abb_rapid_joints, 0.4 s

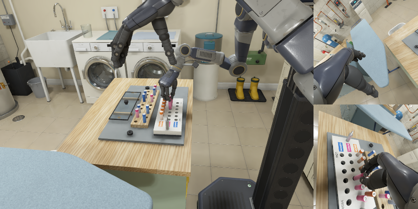R joints 74 17 -83 104 40 -76 -38, 420 -125 108, 0 0 -100, 61 79 0, 8, tips 16 35 125, 24 58 125, 6 58 126, -10 42 56, -22 42 51. L joints 81 90 -48 106 87 -96 23, 420 362 471, 0 0 -100, -100 0 0, 96, tips 15 12 123, 21 -106 124, 4 -106 125, -13 -107 122, -28 -104 102. Torso joints 684. Base. Camera 321 816 627, 15 -85 -50, -99 -15 -5
T_ROB_R: MoveAbsJ [73.7,17.4,-83.1,104.1,40.4,-75.7,-37.8], vmax, fine, tool0;
T_ROB_R: g_MoveTo 7.7;
T_ROB_R: Set_thumb [15.7,35.1,124.5];
T_ROB_R: Set_index [23.9,57.8,125.4];
T_ROB_R: Set_middle [6.4,57.7,125.9];
T_ROB_R: Set_ring [-10.3,41.9,55.9];
T_ROB_R: Set_little [-21.8,41.8,50.9];
T_ROB_L: MoveAbsJ [81.3,90.2,-48.5,105.9,86.5,-96.1,22.6], vmax, fine, tool0;
T_ROB_L: g_MoveTo 96.0;
T_ROB_L: Set_thumb [15.1,12.0,123.1];
T_ROB_L: Set_index [21.1,-105.7,124.2];
T_ROB_L: Set_middle [4.0,-106.2,125.3];
T_ROB_L: Set_ring [-12.5,-106.9,121.5];
T_ROB_L: Set_little [-28.1,-104.4,102.2];
Set_torso [684.1];
Set_base [0.0,0.0,0.0];

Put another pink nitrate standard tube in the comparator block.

T_ROB_R: MoveAbsJ [76.1,16.8,-85.6,103.3,40.1,-74.4,-38.8], vmax, fine, tool0;
T_ROB_R: g_MoveTo 0.0;
T_ROB_R: Set_thumb [16.3,47.1,120.9];
T_ROB_R: Set_index [22.7,51.9,123.5];
T_ROB_R: Set_middle [5.6,50.9,122.9];
T_ROB_R: Set_ring [-10.4,41.8,56.3];
T_ROB_R: Set_little [-21.1,41.3,51.1];
T_ROB_L: MoveAbsJ [81.3,90.3,-48.5,105.9,86.6,-96.1,22.7], vmax, fine, tool0;
Set_base [0.1,0.0,0.0];
